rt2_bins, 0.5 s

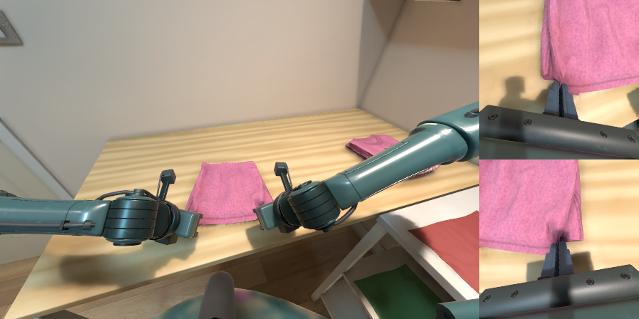R 380 -103 800, 51 18 -84, 33 -95 0, 3. L 378 94 798, 50 -21 -84, -35 -94 2, 4. Base. Camera 114 -8 1203, 78 -7 -63, -9 -100 0

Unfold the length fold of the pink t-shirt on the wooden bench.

0 145 128 163 128 129 130 242 144 127 163 129 126 127 241 128 128 128
